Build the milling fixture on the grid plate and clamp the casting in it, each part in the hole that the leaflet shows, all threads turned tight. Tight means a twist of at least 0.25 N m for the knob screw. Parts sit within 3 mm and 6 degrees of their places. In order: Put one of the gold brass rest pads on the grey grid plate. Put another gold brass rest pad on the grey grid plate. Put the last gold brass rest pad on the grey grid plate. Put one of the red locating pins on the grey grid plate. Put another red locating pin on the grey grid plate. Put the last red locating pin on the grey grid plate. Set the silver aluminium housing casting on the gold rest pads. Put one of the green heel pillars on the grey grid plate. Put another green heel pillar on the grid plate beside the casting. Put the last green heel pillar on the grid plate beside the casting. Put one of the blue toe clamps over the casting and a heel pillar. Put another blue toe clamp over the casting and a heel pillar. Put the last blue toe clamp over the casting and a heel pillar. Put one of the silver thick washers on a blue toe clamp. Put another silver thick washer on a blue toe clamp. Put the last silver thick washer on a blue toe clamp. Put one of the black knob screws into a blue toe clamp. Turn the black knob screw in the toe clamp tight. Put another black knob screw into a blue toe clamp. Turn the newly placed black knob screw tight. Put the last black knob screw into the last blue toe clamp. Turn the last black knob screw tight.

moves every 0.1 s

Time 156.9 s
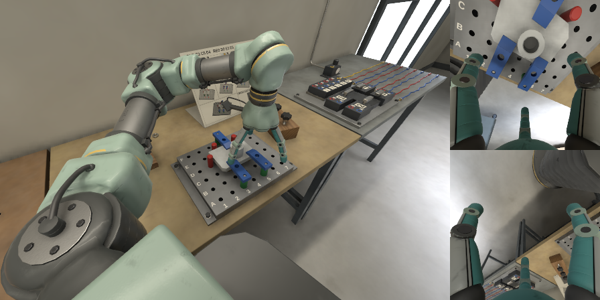C544 R597548275499600500424499565142t500418647i571541647m429541647e624516216 L520590344500600499493501600142t500582646i571459647m429459647e453549358 E541543

L497492500t500487500i490506500m510506500
L491486504501501500500
L478483511501502500500t500492499i491505499m508505499
L464485519500503500500t500494500i491505499m508505499
L453492525500503500500t500495500i491506500m509505500
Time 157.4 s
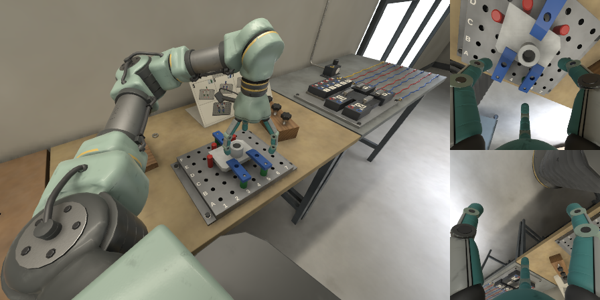C544 R597548275499600500424499565142t500418647i571541647m429541647e623516216 L515585347500600500495500600120t500568647i558466647m441466647e446546356 E541543

L448498528500503500500t500495500i490506500m510505500
L446503529500503500500t500494500i489506500m510506500
L446505530500503500500t500493500i490506500m510506500
L447507530500503500500t500492500i490506499m510506500
L447507529501503501500t500492500i490506495m510506497
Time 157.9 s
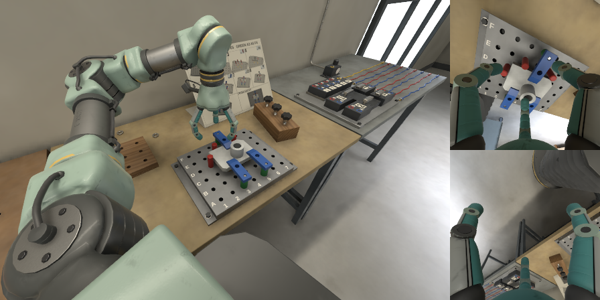C544 R597548275499600500424499565142t500418647i571541647m429541647e624516216 L488586362500600499500501600088t500557647i542476646m457475647e422547349 E541543

L447506529501503501500t500492500i490506491m510506493
L447506528501503501500t500492500i488507487m510506489
L447506529500503500500t500490498i490506491m511506489
L447507529500503500500t500488493i491505495m510506492
L448509529500503500500t500488489i497502498m503502496
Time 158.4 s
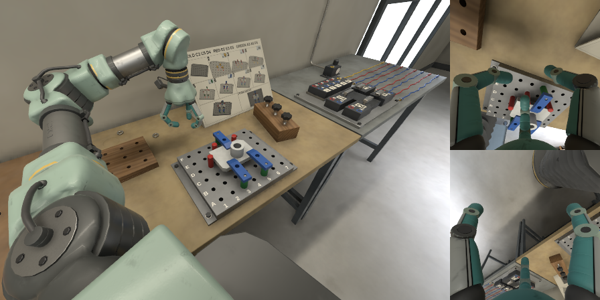C544 R597548275500600500424499565142t500418647i571541647m429541647e624516216 L463590376500600499505501600052t500542644i526485633m473485634e406550339 E541543

L448511528501504501500t500488488i497502499m502501498
L449513528501504501500t500489492m503501499
L449516527t500492497i499500500m501500500
L451520526501503500500t500502504i496502499m504502499
L454526525501503500500t500506503i499500500m501501500
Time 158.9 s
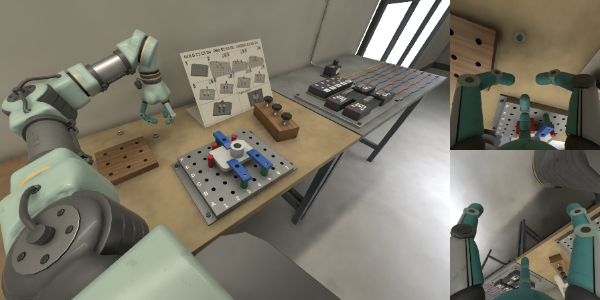C544 R597548275500600500424500565142t500418647i571541647m429541647e624516216 L439598389500600499510501599038t500528634i523487632m476486632e399553333 E541543

L462532521501503500500t500501498
L471534515501502501500t500497496
L483528508t500496497
L493519503501501500500t500497499
L499509500t500497499i498501499m502501499
